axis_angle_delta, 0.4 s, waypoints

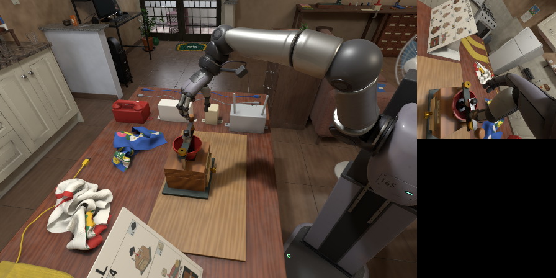R 365 -498 1158, 0 -1 -100, 97 -26 0, 51, tips 12 8 105, 20 71 105, 6 70 106, -8 34 55. Base. Camera 713 -104 1501, -54 -54 -65, -70 72 -1

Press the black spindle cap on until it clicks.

position: -2.1 2.7 2.6; rotation: 0.88 0.47 0.11 0.2; gripper: 5.1; thumb: 0.0 0.0 0.0; index: 0.0 0.0 0.0; middle: 0.0 0.0 0.0; ring: 0.0 0.0 0.0
base: 0.0 0.0 0.0
